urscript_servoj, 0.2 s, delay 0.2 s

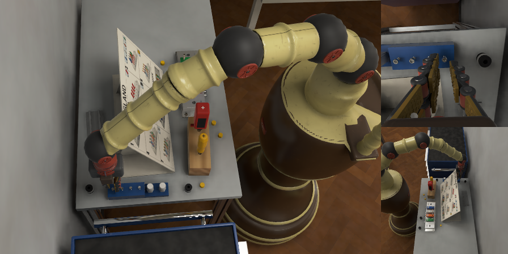R joints -15 47 22 63 0 47 -74, 735 187 79, 0 0 -100, 100 -2 0, 16. Torso joints 310. Base. Camera 616 617 1280, -11 -45 -89, -99 10 7
servoj([-0.2584, 0.8258, 0.3925, 1.0956, -0.0001, 0.8172, -1.2972])
rq_move(223)
set_torso([0.310])
set_base([0.000, 0.000, 0.0000])

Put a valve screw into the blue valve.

servoj([-0.2575, 0.8513, 0.3992, 1.0841, -0.0014, 0.7972, -1.2885])
